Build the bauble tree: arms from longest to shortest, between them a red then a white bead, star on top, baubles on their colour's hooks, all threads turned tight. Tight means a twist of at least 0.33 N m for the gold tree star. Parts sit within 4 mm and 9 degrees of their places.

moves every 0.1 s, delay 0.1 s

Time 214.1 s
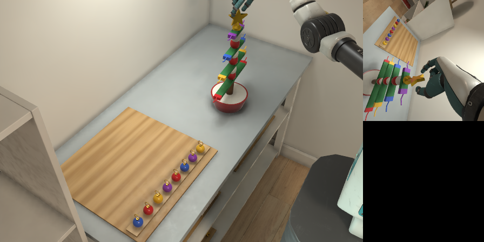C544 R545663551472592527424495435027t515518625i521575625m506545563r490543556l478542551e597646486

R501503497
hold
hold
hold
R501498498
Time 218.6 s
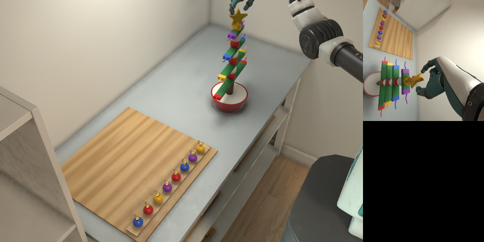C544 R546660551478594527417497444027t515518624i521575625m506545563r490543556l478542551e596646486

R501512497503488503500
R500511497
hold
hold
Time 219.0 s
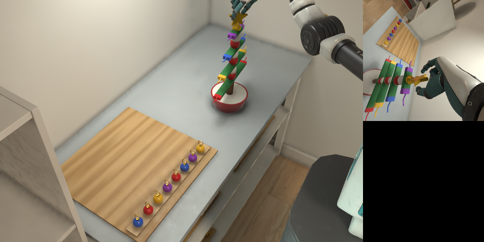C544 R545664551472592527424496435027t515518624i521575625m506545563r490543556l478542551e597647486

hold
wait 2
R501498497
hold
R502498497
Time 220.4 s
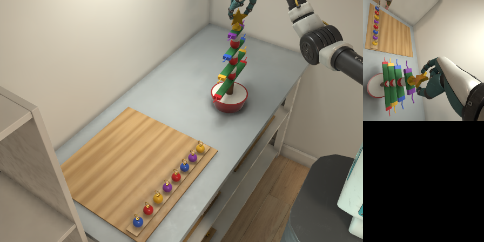C544 R546664551495599517401498486027t513518624i521575625m506545563r490543556l478542551e596654484

R500498501482555500500t504501501
R502498499489556501500t505503501
R502499498495557501500t506504500
R501499497499558500500i499499500
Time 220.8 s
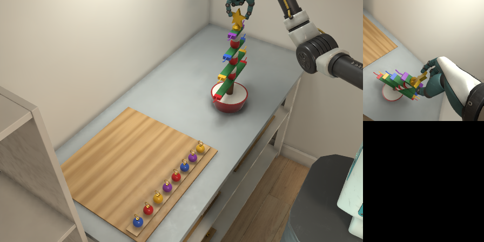C544 R546664551500600500419500559026t516519625i521576626m506545563r490543556l478542551e595663482

R500498497500560500500t503503498i499498499
R500498496500561500500t499502498
R500498496500561500500t496501497i499498498
R501498497500561502500
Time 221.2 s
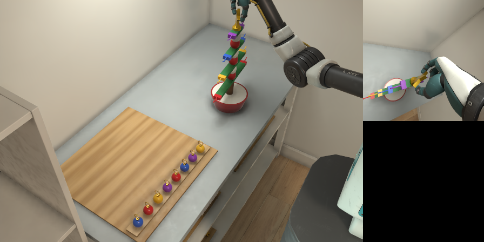C544 R546665551499600500488500599025t516520623i521575625m506545563r490543556l478542551e583667474

R502498496501560505500
R503498495504559510500t500497503i501500502
R503498494507557514500t501497504i502498502
R502498494510553514500t501499502i502497501
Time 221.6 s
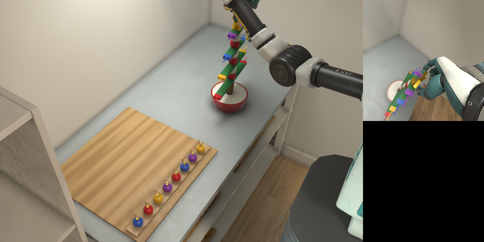C544 R546665550488599509564501577027t514517625i522574626m506545563r490543556l478542551e573660469

R501499494511546511500i501499501
R500499495508530507500i498501500
Ri496503499
R501498499497490498500i495504498
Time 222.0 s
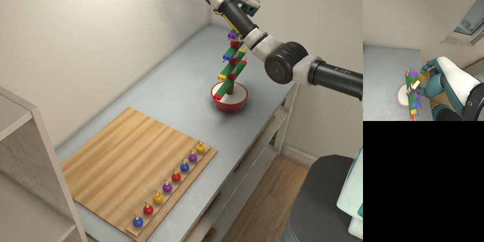C544 R546665549485595526591503542026t515518625i521574626m506545563r490543556l478542551e569657467

R502496501492471494500i495506498
R502494502489456489500i498504499
R500491502490448486500i502500500
R499492502493444485500i503497501
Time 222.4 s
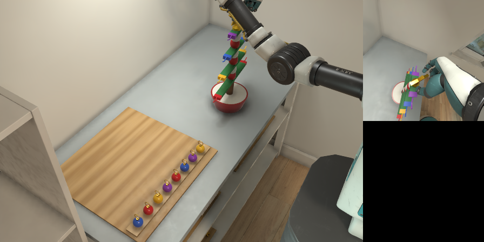C544 R546663550490599506557501582028t515518625i518579624m506545563r490543556l478542551e573660470

R498492501497442488500i503496501
R499492500500440493500
R500492500501440497500
R501492500500439499500
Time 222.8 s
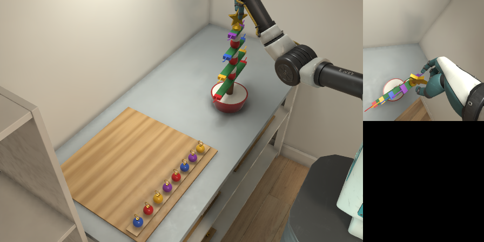C544 R546661551500600500480500598026t515518625i521575625m506545563r490543556l478542551e583664475

R500493499500440500500
R499495499500439501500
R499496498500440501500
R499497497505440500500
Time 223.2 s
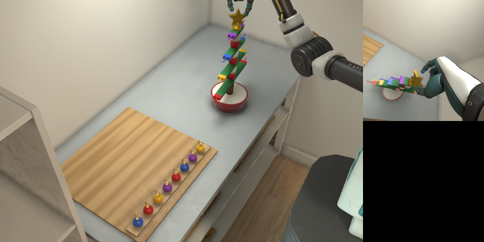C544 R546660551501600501414501551026t515518625i521575625m506545563r490543556l478542551e593658482

R499497496512442499500
R500498495519444502500
R502498494523445505500
R504500494520449508500
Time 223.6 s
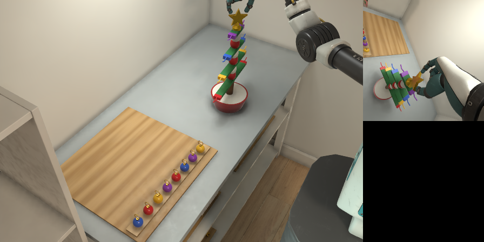C544 R545660551492597521403497475026t515518625i521575625m506545563r490543556l478542551e596651485

R505502496515454509500
R503507497508469506500
R501512498504486503500
R500511497
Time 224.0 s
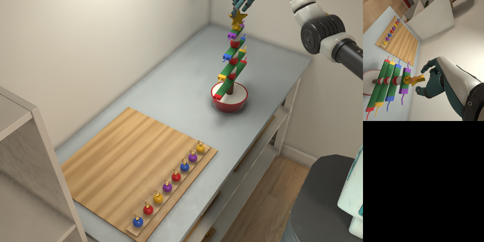C544 R545663551472592527424496435026t515518625i521575625m506545563r490543556l478542551e597646486

R501505497500500500500
R501499497
hold
hold
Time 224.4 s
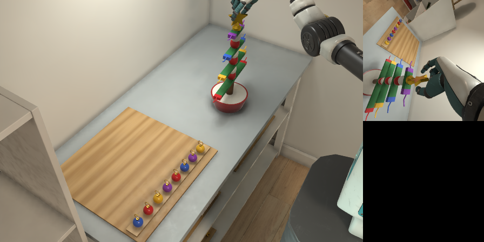C544 R545664551472592526424496435026t515518625i521575625m506545563r490543556l478542551e597647486

R499497498496517497500
R498497499491534493500
R498498500485547491500
R498497501480551492500
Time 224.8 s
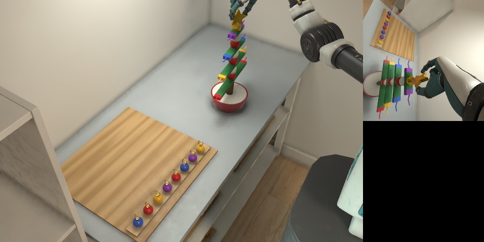C544 R545664551489597523405497468027t514518625i521575625m506545563r490543556l478542551e597653485

R499497501479554496500
R501498501481557500500t502501499
R502499500489558502500t503501499
R502498498496558501500t504502499
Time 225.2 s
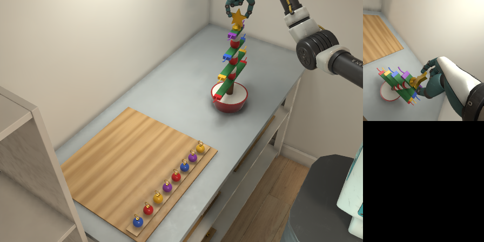C544 R546664551500600501410500543026t515519624i521575625m506545563r490543556l478542551e596660483

R501498497499558500500t504501500i500500501
R501498497500560500500
R500498497500561500500t501500501
R500499496500561500500
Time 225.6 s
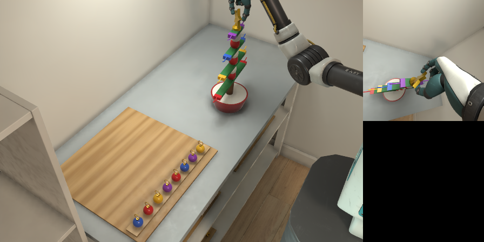C544 R546664551499600500470500595027t517518624i521576626m506545563r490543556l478542551e586667476

R500499496500561503500
R501499496500561506500
R502499495503559511500
R502499494507557514500t499500500i500499499
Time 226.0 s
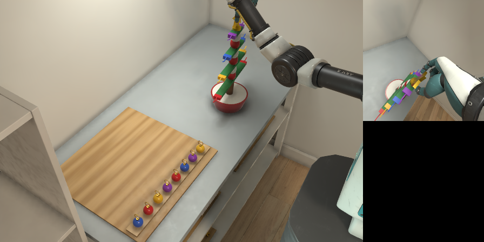C544 R546664550491600504549501587027t516518625i521576626m506545563r490543556l478542551e574661470

R502499494511552513500t498501499i499501498
R501499494511545511500t497501499
R500499495507529506500
R501498497503511502500t500501500i499501500
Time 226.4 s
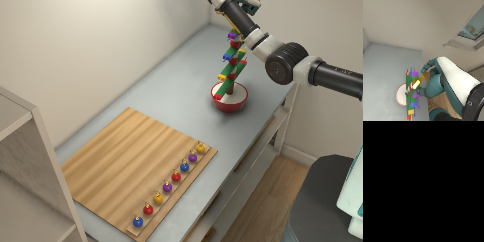C544 R546665550485596525590503544026t513519624i521576624m506545563r490543556l478542551e569657467

R502496499497488497500t501500500i499500501
R502495501492470494500i499498501
R501493502489455489500i500497501
R499492503489447485500i501499501
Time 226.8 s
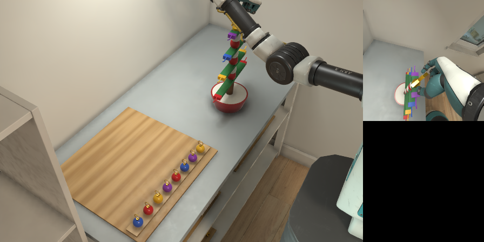C544 R546664550487598512571501571026t514519624i520575625m506545563r490543556l478542551e572659469

R499492502493443485500i501500500
R499492501497441489500
R500492500500440494500
R500492500501440497500
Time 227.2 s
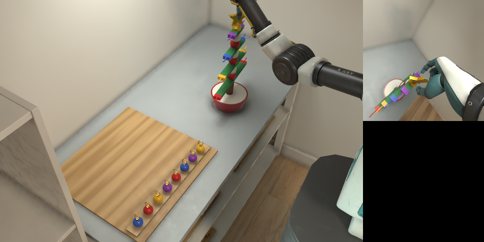C544 R546661551499600500499500600026t514519624i521575625m506545563r490543556l478542551e579663473

R500492499501439499500t501499501
R500493499500439500500
R499495499499439500500
R499497499500440501500
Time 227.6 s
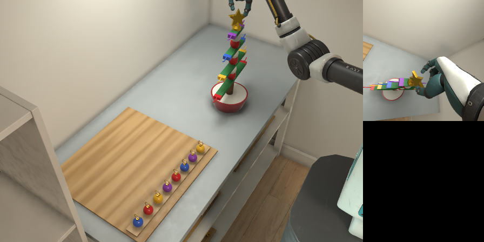C544 R546660551502600500425501566027t515518625i521575625m506545563r490543556l478542551e592660481

R498497497505441500500
R499497495512442500500
R500497494519444502500
R503499494523445506500
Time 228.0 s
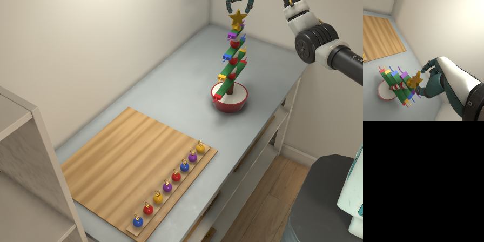C544 R545659551497599515400498492027t515518625i521575625m506545563r490543556l478542551e594650484

R504501495520449508500
R505503497515455509500
R502508497508471506500
R501512497
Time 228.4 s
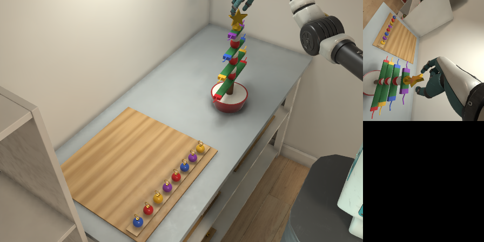C544 R545661551473592527423496437027t515518625i521575625m506545563r490543556l478542551e596645486

R500511497
R501503497500500500500
hold
hold
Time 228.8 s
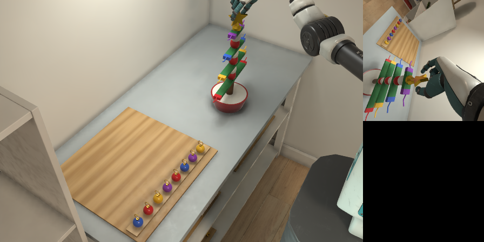C544 R545664551472592527424496435027t515518625i521575625m506545563r490543556l478542551e597647486

hold
R500498498496517497500
R499498499491534493500
R498499500484546491500
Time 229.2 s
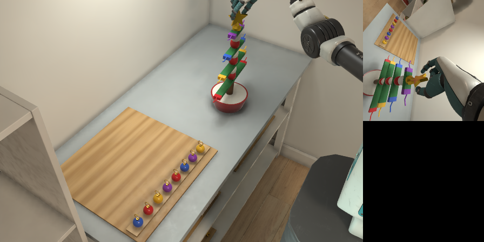C544 R546664551482595526412497453027t515518625i521575625m506545563r490543556l478542551e598652485

R498498501479551492500
R499498501479555496500t501501499
R500498501482557499500t502501499i500501500
R502499500489558502500t503502498
